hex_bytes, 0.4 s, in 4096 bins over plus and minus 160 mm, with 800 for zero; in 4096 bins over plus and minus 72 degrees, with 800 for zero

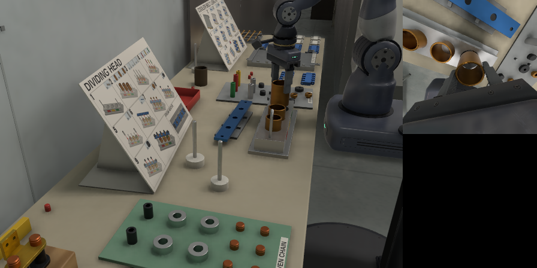R 243 429 1161, 1 100 1, -40 0 92, 58. Base. Camera 551, 0 46 89, 100 1 0

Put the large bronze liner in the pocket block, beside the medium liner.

7F77FD84B80080080091A800800800
